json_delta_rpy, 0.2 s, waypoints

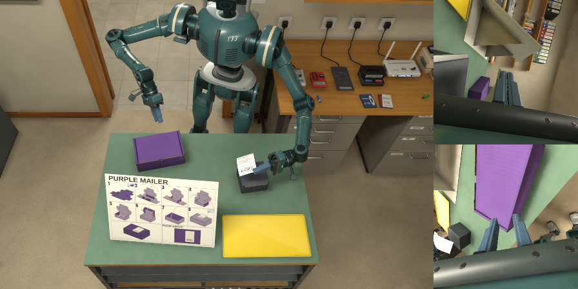R 448 -161 1027, 37 40 -84, -36 -77 -52, 26. L 549 337 1039, 70 -71 -7, 4 -5 100, 0. Base. Camera 1327 443 2269, -55 -20 -81, -37 93 2

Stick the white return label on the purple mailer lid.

{"right": {"position": {"x": -0.8, "y": 2.5, "z": 2.8}, "rotation": {"roll": -4.2, "pitch": -2.7, "yaw": 6.7}}, "left": {"position": {"x": -1.8, "y": -50.4, "z": -1.5}, "rotation": {"roll": -0.4, "pitch": 0.4, "yaw": 0.0}}}
